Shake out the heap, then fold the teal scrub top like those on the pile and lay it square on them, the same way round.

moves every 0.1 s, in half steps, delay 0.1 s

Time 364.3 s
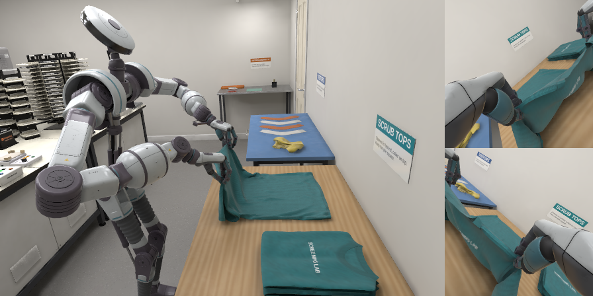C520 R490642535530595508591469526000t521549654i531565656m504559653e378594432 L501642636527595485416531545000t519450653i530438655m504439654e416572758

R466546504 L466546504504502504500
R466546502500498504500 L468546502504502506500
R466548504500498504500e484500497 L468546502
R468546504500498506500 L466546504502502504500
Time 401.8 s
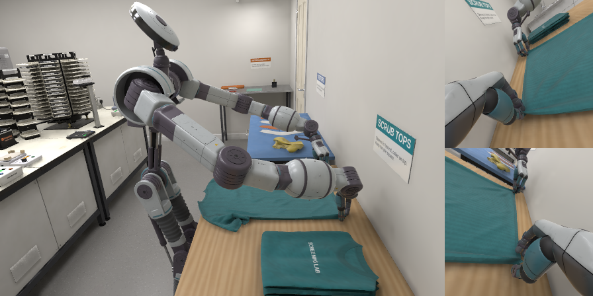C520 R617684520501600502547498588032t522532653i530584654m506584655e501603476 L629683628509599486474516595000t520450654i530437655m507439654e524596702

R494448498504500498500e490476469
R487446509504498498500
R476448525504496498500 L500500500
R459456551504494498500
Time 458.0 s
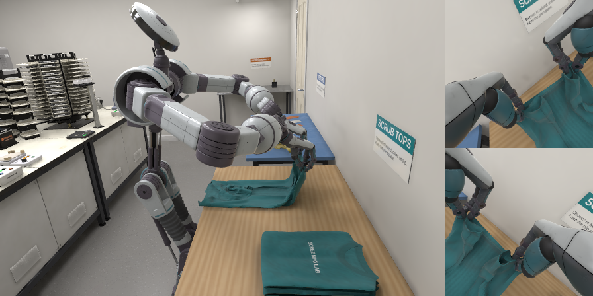C520 R583641553514599501599486510000t518543653i530561654m503561654e490572451 L588641601512599496406513531000t520454653i530435655m505444652e520569720

B451500501
B441500501
B435500501
L496498502500500498500 B433500501
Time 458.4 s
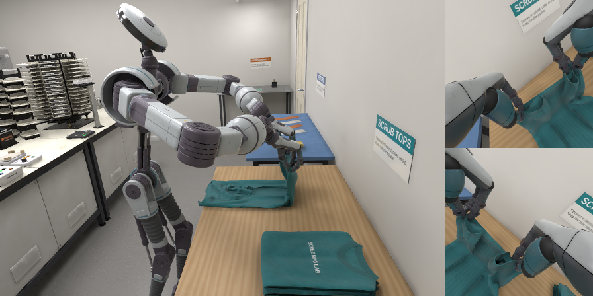C520 R566641556514599501599486510000t518543653i530561654m503561654e473571453 L571641603512599496406513531000t520454653i530435655m505444652e502569722

L502502500 B434500501
B437500500
B444500501
B454500501
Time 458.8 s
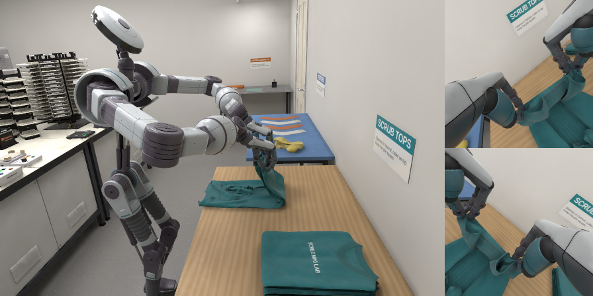C520 R539641559514599501598486510000t518543653i530561654m503561654e447572457 L543641607513599496406514531000t520454653i530435655m505444652e475569726

B466500501
B480500500
hold
hold
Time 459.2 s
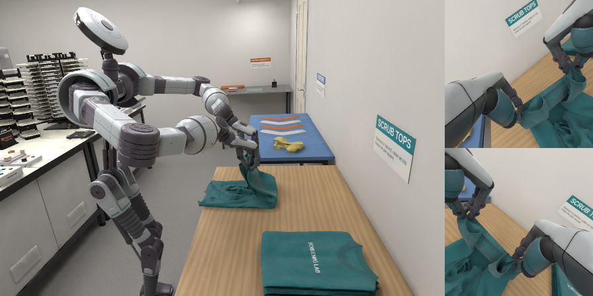C520 R523640561515599501598485510000t518543653i530561654m503561654e432572458 L527640609514599496406514530000t520454653i530435655m505444652e460569728

hold
hold
hold
hold
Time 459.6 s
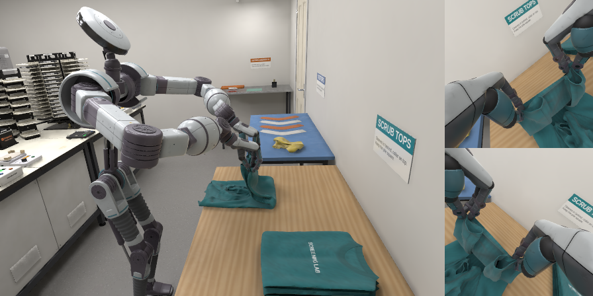C520 R525641561514599501598486510000t518543653i530561654m503561654e432572458 L530641609513599496406513530000t520454653i530435655m505444652e460569728

hold
hold
hold
hold
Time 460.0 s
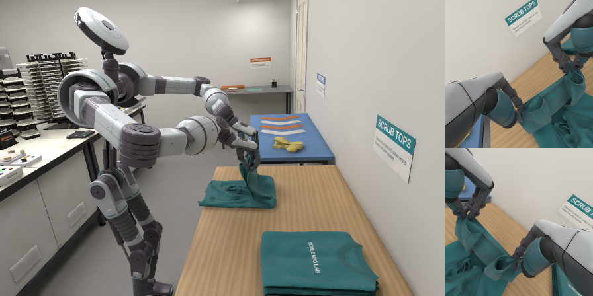C520 R524641561514599501598486510000t518543653i530561654m503561654e432572458 L528641609513599496406514530000t520454653i530435655m505444652e460569728

hold
hold
hold
R500502500 L500502500
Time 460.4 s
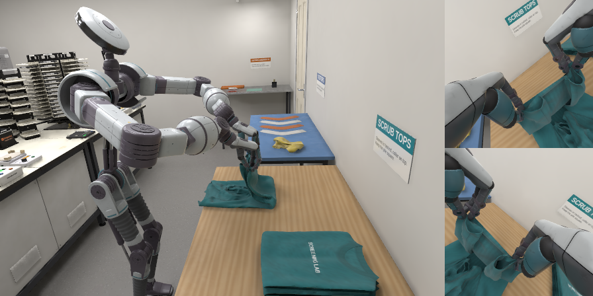C520 R524640561514599501598486510000t518543653i530561654m503561654e432572458 L528640609513599496406514530000t520454653i530435655m505444652e460569728

hold
R498502500 L498502500
R488504501 L488504501
R474508502 L476508504
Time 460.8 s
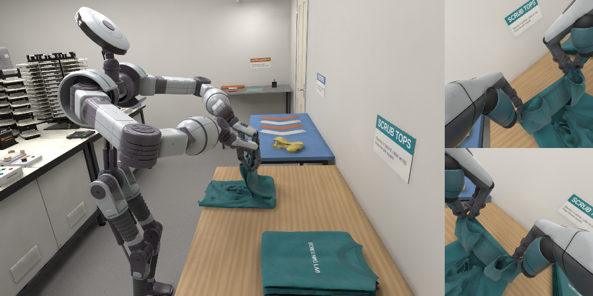C520 R524641561514599501598486510000t518543653i530561654m503561654e432572458 L528641609513599496406514530000t520454653i530435655m505444652e460569728

R460514501500500498500 L462514506500500498500
R452518501 L451518507498500498500
R446522503500500498500e477514484 L447522507498500496500
R446522505500500498500e477512486 L449520507e483512517
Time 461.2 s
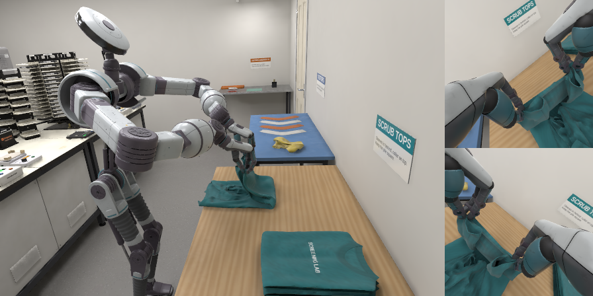C520 R517643561515599501598485510000t518543653i530561654m503561654e428574456 L522644610514599496406515530000t520454653i530435655m505444652e457572730

R448520505500500498500e477514486 L447522507500502498500e483510515
R448520503e477516488 L451520507500502498500e483512515
R448526503500500498500e477518488 L451528507e481520515
R452528503e479520491 L451528507498500498500e483522513
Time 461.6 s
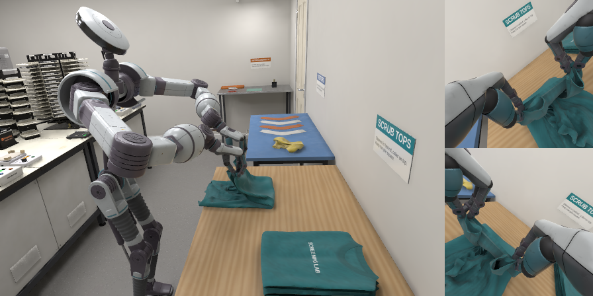C520 R506648562517599501598483510000t518544653i530561654m503561654e424577454 L511648611516599495406517531000t520454653i530435655m505444652e453575733

R454534503500500498500e480522493 L455532507e483522511
R456538503e480524495 L455538507e483524509
R458538503500500498500e480524497 L459536507500500498500e484524507
R458534503e480524497 L457536507e482524507
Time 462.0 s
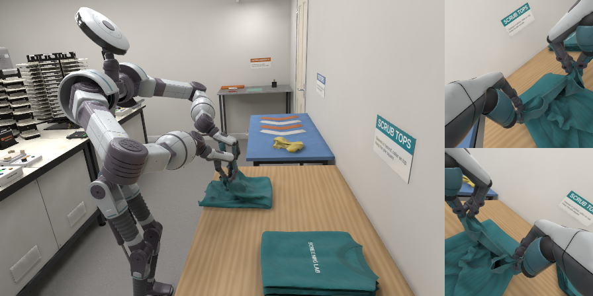C520 R497654563518598502598482510000t518544653i530561654m503561654e420582452 L502654612517598494407518531000t520454653i530435655m505444652e450580736

R456538503500500498500e480526497 L457538507500500498500e482526507
R460534503e482524497 L460534505498500498500e484524507
R466528504500500498500e486520499 L466528504
R476520502e488514499 L478522503
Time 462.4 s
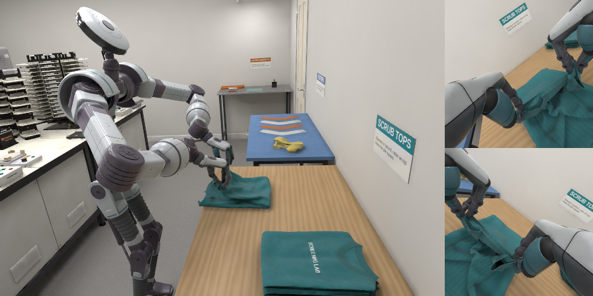C520 R488661563520598502597480510000t518544653i530561654m503561654e416587452 L494661613519598494407520531000t520454653i530435655m505444652e446584737

R490510499e494506500 L490510501
R496504500500500500500e498502500
L500502500500500500500
R500500500
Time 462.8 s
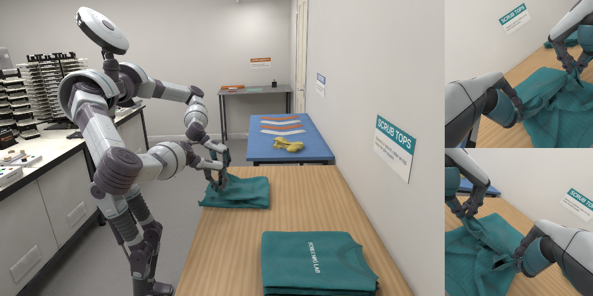C520 R485664564520598502597479510000t518544653i530561654m503561654e414589452 L491664614519598493407520531000t520454653i530435655m505444652e445586737

hold
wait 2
R502502498
hold
hold
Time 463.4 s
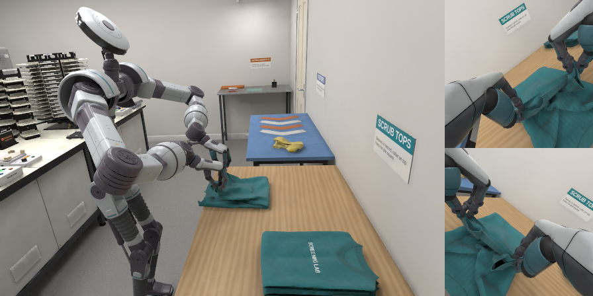C520 R485664563521598502597479510000t518544653i530561654m503561654e414589452 L491664614520598493407521531000t520454653i530435655m505444652e445586737

hold
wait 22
R494504500 L494504502
R488508499 L488508501
R480516501 L482516503
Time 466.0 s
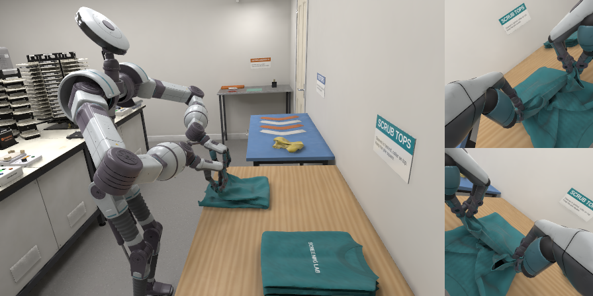C520 R485665563520598502597479510000t518544653i530561654m503561654e414589452 L490665614520598493407521531000t520454653i530435655m505444652e445586737

R478518501 L478520503
R474524500 L474524504
R474522500 L474522504
R474522500e492510499 L476524504
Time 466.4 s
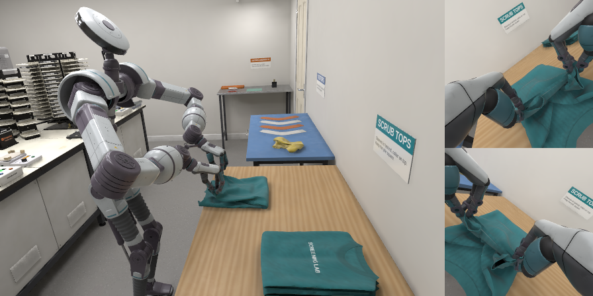C520 R480669563520598502597479510000t518544653i530561654m503561654e412592451 L486669614520598493407521531000t520454653i530435655m505444652e443589738

R476522500e492508499 L476524502
R476524500e492512501 L478524503
R476524500e490514501 L478522503
R478520501e492512501 L482520503
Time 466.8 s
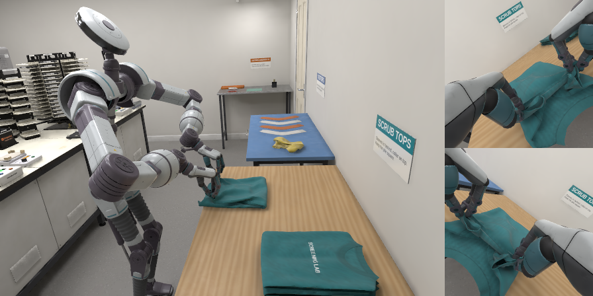C520 R475673564521598502597479510000t518544653i530561654m503561654e410594451 L481674615520598493407521531000t520454653i530435655m505444652e441592738

R486512501 L486512503
R492506501 L492506501
R498504500
hold
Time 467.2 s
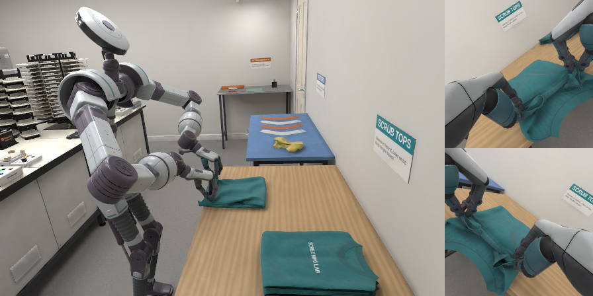C520 R473676564521598502597479510000t518544653i530561654m503561654e409596451 L478676615520598493407521531000t520454653i530435655m505444652e440594738

hold
hold
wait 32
R498504500 L498504500
R496506500 L498508500
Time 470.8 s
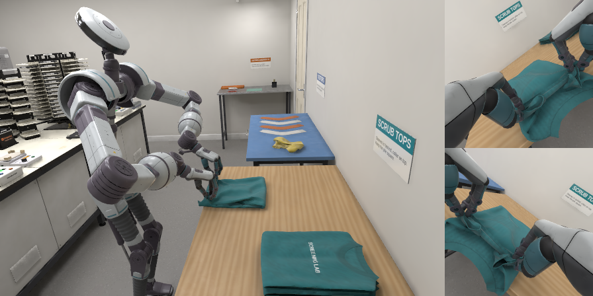C520 R473676564521598502597479510000t518544653i530561654m503561654e409596451 L478676615520598493407521531000t520454653i530435655m505444652e440594738

R494510500 L496512502
R494512500 L496512502e500502498
R494514500 L494510502e500502496
R496510500 L496508500e502502498
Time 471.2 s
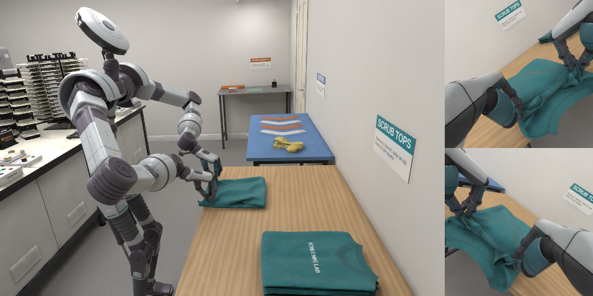C520 R472678564521598502597479510000t518544653i530561654m503561654e408597451 L477678615519598493407521531000t520454653i530435655m505444652e439595738

R498506500 Le500502498
hold
hold
hold
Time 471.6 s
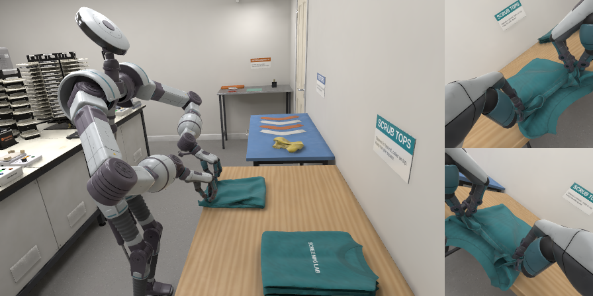C520 R472679564521598502597479510000t518544653i530561654m503561654e408597452 L477679615520598493407521531000t520454653i530435655m505444652e440595738

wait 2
Rt507534487i498481491m503493495 Lt505469487i499521491m502503498
Rt504513495i499500498m502506498 Lt503489495i500502498m500490501
Rt503491499i499518501m502521500 Lt501511499i500483500m500476503
Rt503484500i500523501m500523501 Lt501518500i500478499m500475502
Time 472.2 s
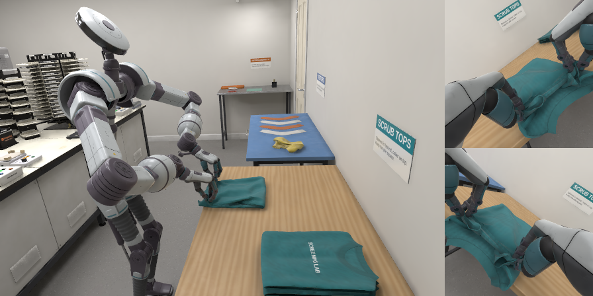C520 R471679564521598502597479510000t519545653i530564655m505565654e408597452 L477679615520598493407521531000t521453652i530434655m505440652e439595738

Rt503480501i500523500m502522501 Lt500523501i500477499m501480501
Rt501488501i500515499m501510500 Lt500513501i500487499m501487500
Rt500496500i500505499m501503500 Lt500504501i500497500m500493501
Rt500501500 Lm500497501
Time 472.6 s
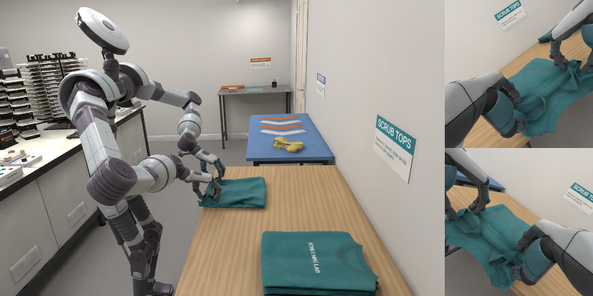C520 R471679564521598502597479510040t522528653i530588654m506588654e408597452 L477679615520598494407521531040t521473653i530411654m506414654e439595738

hold
Lt500499500
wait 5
R492498501500500498500 L492498501500500498500
R484494503 L484494503498500496500
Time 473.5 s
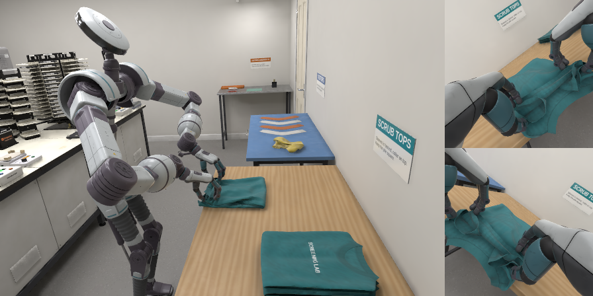C520 R471679564521598502597479510038t522529653i530588654m506588655e408597452 L477679615520598494407521531039t521472654i530412654m506413655e439595738

R470492504500500496500 L470492504498500496500
R464488504500500494500 L464490506498500494500
R460488503501500492500e482506495 L462488506498500494500
R466484504501500492500 L466484504498500494500
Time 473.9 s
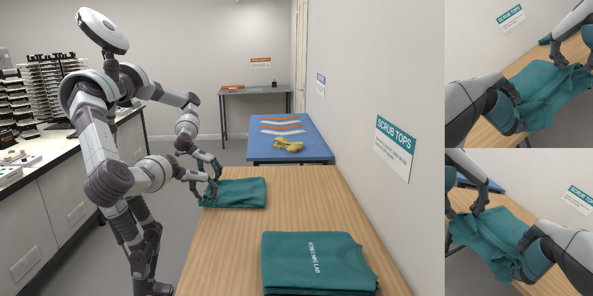C520 R467678564523597502597477510038t522529653i530588654m506588655e405599451 L472678616523597493408524531039t521472654i530412654m506413655e437597739

R478474503501500492500 L478474505496498494500e492496507
R490466501501500492500 L490466503497500492500
R502462498500500494500 L502462502498500494500
R508466497500500496500 L508466501500500496500
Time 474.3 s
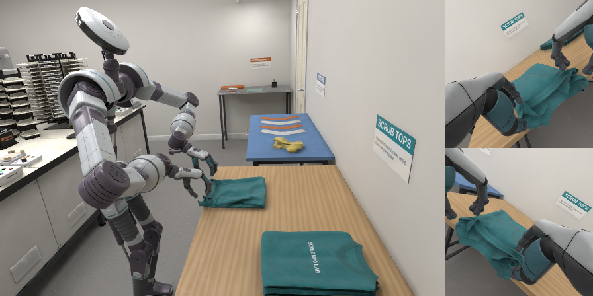C520 R462672565529596503595471510038t522529653i530588654m506587655e402599450 L467672617528596491409529530039t521472654i530412654m506413655e434596741

R518466495 L518466499
R524468496 L524468500
R528468494e512476495 L528468500
R526470494e512474495 L528470500
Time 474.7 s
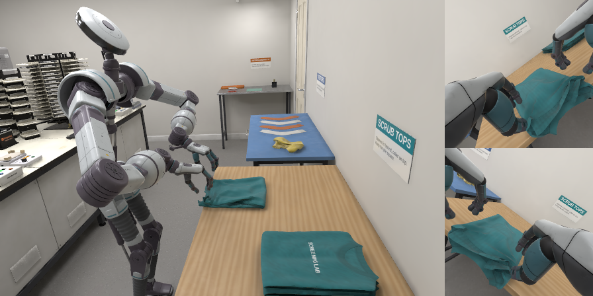C520 R465665564531595503595469510038t522529653i530588654m506587655e402596448 L470665617529595491410531530039t521472654i530412654m506413655e435594742

R526470494e512476495 L528470500
R526470496 L528470500
R522476495 L522476499e510480501
R516482495 L516482499e508484501
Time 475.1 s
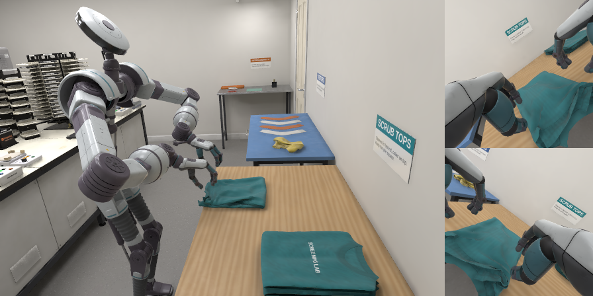C520 R470659563531595503595469510038t522529653i530588654m506587655e405591447 L476659617529595491410531530039t521472654i530412654m506413655e436590743

R510490497 L508490499e506490502
hold
hold
hold
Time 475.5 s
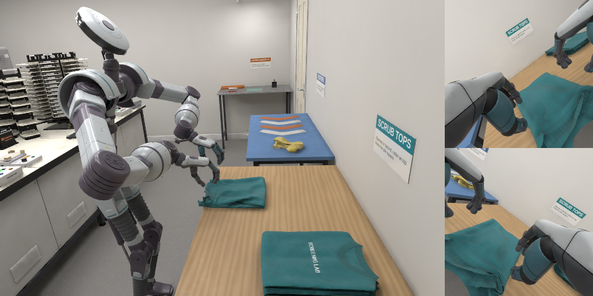C520 R473657562530595503595469510038t522529653i530588654m506587655e405590447 L478657616529595491410530530039t521472654i530412654m506413655e438588743

hold
R516500497500500502500t499496500i500504500m500504500 L518500497500500502500t500503500i500497500m500497500
R536498496500502506500t499493500i500507500m500507500 L538498494502498506500t500507500i500494500m500493500
R563496492499502512500i500506500 L563496492503498510500i500494500
R579498489499504514500t500496500e543472513 L579498491505498514500e539474478
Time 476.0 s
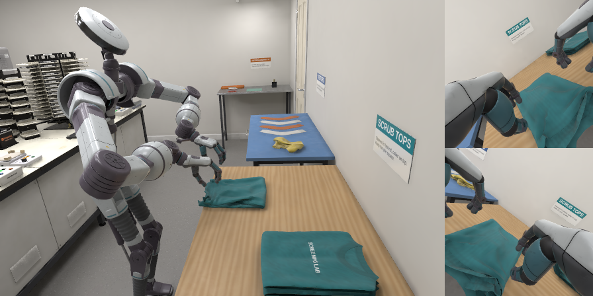C520 R475657562529596503595471509044t521526653i530591654m506591655e407589447 L481657616528596491409529529044t521474654i530410654m506410655e439587742

R589496488499504516500e549468515 L589498490505496514500e544468475
R589496490499504516500e549470517 L589496490505496514500e544470471
R589494490499504516500e545474519 L587494490505496514500e542474471
R587496490499504514500e547476521 L585496489505496514500e540478469
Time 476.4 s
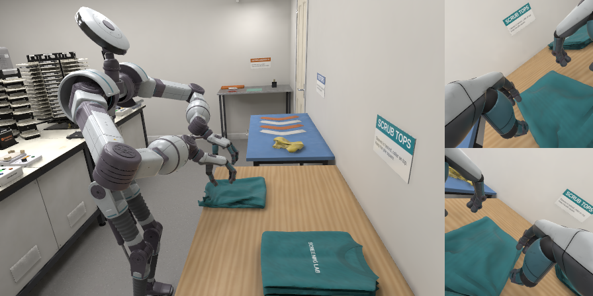C520 R492656560518598501598481507052t521522653i530594654m506594655e416583450 L498656614518598495406519528052t521478654i530406654m506406655e447581737

R587498490499504516500 L585500489503496516500e540480465
R585506487499504516500 L585508489503496516500e540484463
R585516489501504516500 L587516490505496516500e541488457
R585522489501506516500 L585522489505496516500e541492451
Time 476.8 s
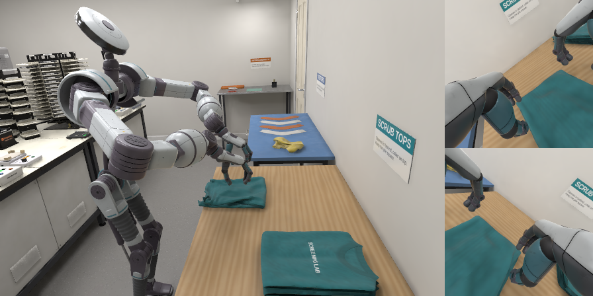C520 R509656558507600500600493504052t521522653i530594654m506594655e426579456 L515656613507600498404507526052t521478654i530406654m506406655e456577730

R585522489499506516500 L585522487505494516500e539494448
R583526489499506516500 L583526491505494516500e538498446
R575538491499504514500 L575536491503496512500e533506448
R565548492499502512500 L565546492501498510500e527512454
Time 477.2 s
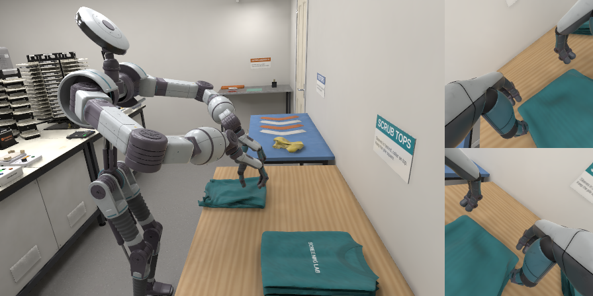C520 R525661556495600500600505501052t521522653i530594654m506594655e436577464 L531661611494600501403494522052t521478654i530406654m506406655e464576719

R546548495499500508500 L544550495502498506500
R530536496 L532538496502500504500
R514518499500500500500 L514520499
R502508498
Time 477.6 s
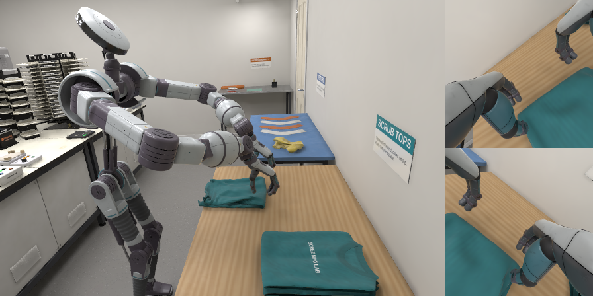C520 R536670555488599500599512500052t521522653i530594654m506594655e442580471 L542670610488599503403488521052t521478654i530406654m506406655e469579711

hold
hold
L500502500
hold
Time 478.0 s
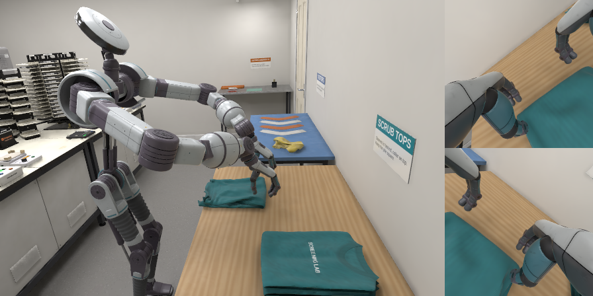C520 R536671555488599500599512500052t521522653i530594654m506594655e442581471 L542671610488599503403488521052t521478654i530406654m506406655e469579711

hold
L502500498
hold
hold
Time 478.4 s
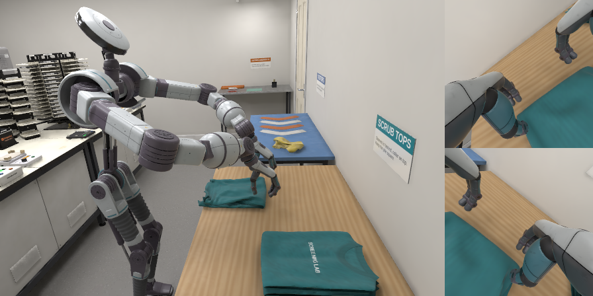C520 R536671555488599500599512500052t521522653i530594654m506594655e442581471 L542671610488599503403488521052t521478654i530406654m506406655e469579711

hold
R500510502 L500510500
R498522506 L502522500
R495536508 L502540498
R495542508 L504546498
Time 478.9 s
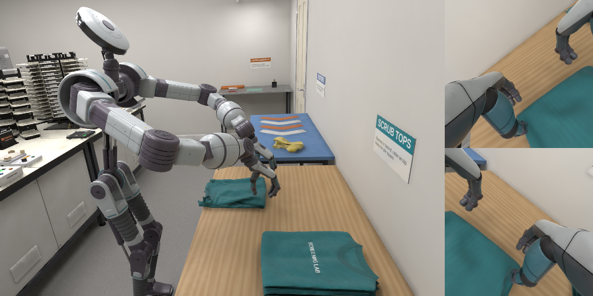C520 R536673555488599500599512500052t521522653i530594654m506594655e442582472 L542673609488599503403488521052t521478654i530406654m506406655e469580710

R498540506 L504544498e501518488
R498536504 L502534498e501512490
R500528500 L500530500e499512492
R500528500 L498528502e496514494
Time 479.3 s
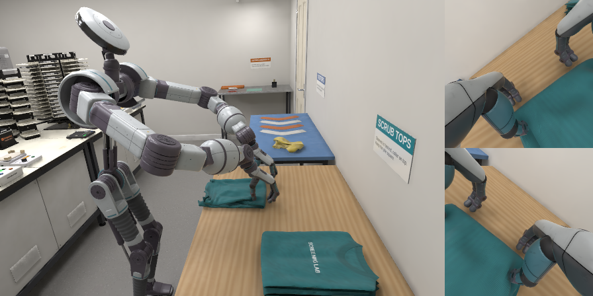C520 R535681557487599500599513500052t521522653i530594654m506594655e442587474 L543681609488599503403488521052t521478654i530406654m506406655e469584708

R498524500 L498524500e498512496
R500518500 L502516500
L502510500
hold
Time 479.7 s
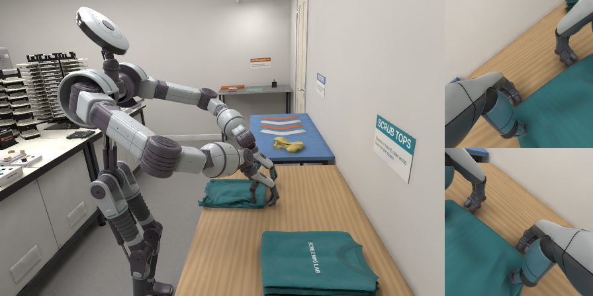C520 R535685557488599500599512500051t521522653i530593654m506594654e442589475 L543686609488599503403488521052t521479654i530407654m506406655e469586706

hold
Rt500499500i500501501 Li500498501
Lt500499500
Ri500502501 Lt500499499
Lt500498499
Rt500500501 Li499497500
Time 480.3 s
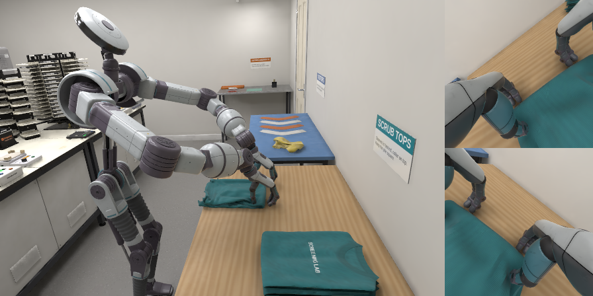C520 R535685557489599500599511500052t521521653i530593655m506594655e442589475 L543686609489599502403489521052t521479653i530407655m506406655e468587707

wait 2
Ri500503500
Rt500502500i500500501m500499500 Li500499501m500501500
R498508500t500506499i500496500m500495500 L500506502t500496501i500504501m500505500
R496508500t500506499i500495500 L498506502i500504500
R494508500t500506500i500494500m500495500 L496508502t500495501i500506500m500505500
R492508499i500494500m500495500 L494508504t500495500i500508500m500505500
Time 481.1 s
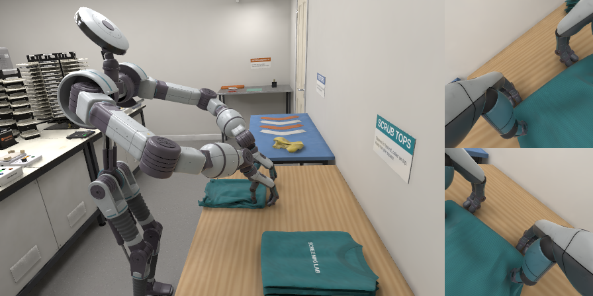C520 R535685557489599500599511500046t521525653i530592655m506591655e442589475 L543685609489599502403489521048t521477653i529408655m506410655e468587707

R492508499t500504500i500494500m500495500 L492506503t500494500i500506500m500505500
R492508499t500505500i500494500m500495500 L494506504t501494500i500507500m500505500
Rt500505500i500494500m500495500 L494506504t500494500i501507500m500505500
R494508498t500505500i500494500m500495500 Lt500494500i501507500m500505500
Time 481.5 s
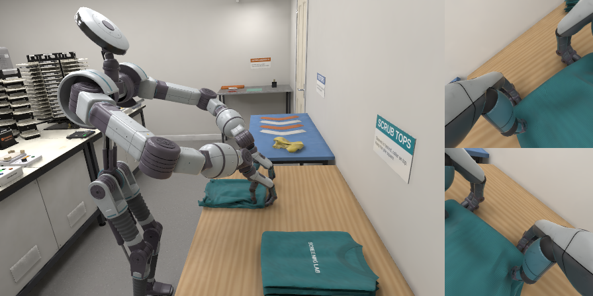C520 R534685557489599500599511500036t521529653i530586655m506585655e441589474 L541686609488599502403488521037t521472654i529415655m506415655e468587707

R492508497t500505500i500493500m500495500 L494506502t500493499i500507499m500505500
R492508497t500506500i500493500m500495500 L494506502t500493499i500507499m500505500
R494506498t500506500i500493500m500495500 L494506502t500493500i500507500m500505500
R494506500t500506500i500493500m500495500e500496498 L496506504t500494500i500505500m500505500
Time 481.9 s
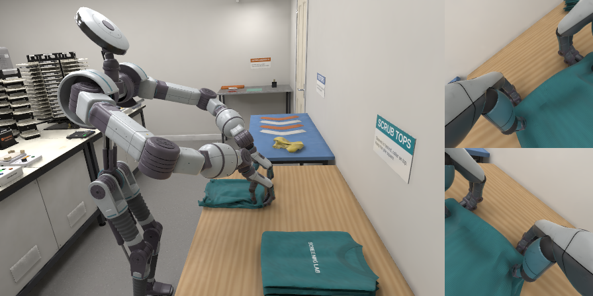C520 R533685557488599500599512500025t521534654i530579655m506579655e441589474 L540686610488599503403488521025t521468654i530423655m506421655e468587708

R494508500t500507499i500492499m500495499e500496498 L496506504t500494500i500506500m500505500
R494508500t500507499i500492499m500494500 L494508504t500492499i500508499m500506499
R494508498t500504499i500492499m500495500 L494508502t500497499m500506499
R494508498t500501500i500494500m500495500 L494508502i500508499m500506499
